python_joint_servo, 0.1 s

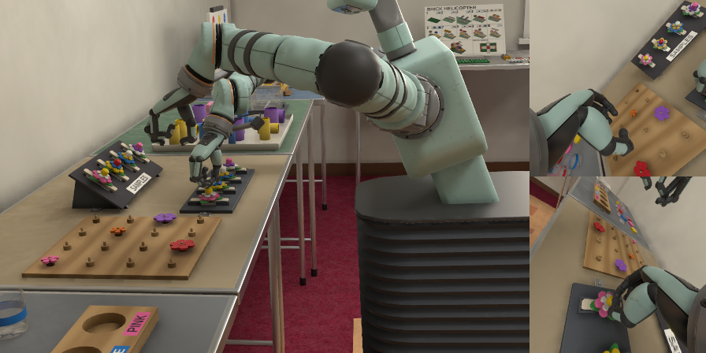R joints 114 30 -81 94 87 -59 60, 530 148 44, -3 5 -100, 58 82 3, 0, tips 14 34 90, 16 43 91, 5 36 62. L joints 118 103 -79 121 107 -80 71, 548 316 172, 0 0 -100, -100 1 0, 16, tips 14 -20 91, 14 -59 91, 6 -36 63. Torso joints 81. Base. Camera 205 1478 453, 15 -95 -28, -99 -14 -4
right.servo_j([1.983, 0.520, -1.418, 1.635, 1.513, -1.031, 1.039])
right.gripper.move(0.000)
right.move_thumb(0.014, 0.034, 0.090)
right.move_index(0.016, 0.043, 0.091)
right.move_middle(0.005, 0.036, 0.062)
left.servo_j([2.052, 1.800, -1.386, 2.111, 1.871, -1.391, 1.245])
left.gripper.move(0.016)
left.move_thumb(0.014, -0.020, 0.091)
left.move_index(0.014, -0.059, 0.091)
left.move_middle(0.006, -0.036, 0.063)
torso.move(0.081)
base.move(0.000, 0.000, 0.000)

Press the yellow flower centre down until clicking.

right.servo_j([1.966, 0.512, -1.426, 1.627, 1.495, -1.021, 1.035])
right.move_thumb(0.016, 0.044, 0.083)
right.move_index(0.018, 0.031, 0.083)
right.move_middle(0.005, 0.036, 0.060)
left.servo_j([2.051, 1.797, -1.386, 2.105, 1.871, -1.389, 1.241])
left.move_index(0.014, -0.059, 0.092)
left.move_middle(0.006, -0.036, 0.062)
